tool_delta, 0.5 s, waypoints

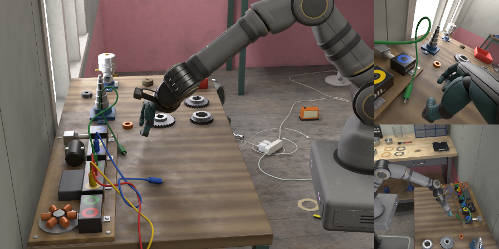R -115 586 1203, -40 91 -5, -14 -1 99, 21, tips 13 16 90, 14 62 91, 6 36 62. Camera 645, 0 43 90, 100 0 0

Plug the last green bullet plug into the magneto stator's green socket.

R524498561507482463501t500499500i500501500m500500500
